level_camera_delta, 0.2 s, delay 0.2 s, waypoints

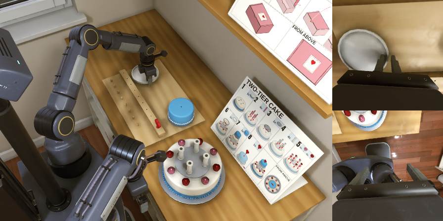R -101 906 416, 0 100 0, 47 0 -88, 110. L -98 1199 1141, 1 100 1, 35 0 -94, 19. Base. Camera 1238, -1 78 62, 100 1 0

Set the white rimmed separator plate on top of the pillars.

R500500499500500500500 L500500500499500500481 B500500500
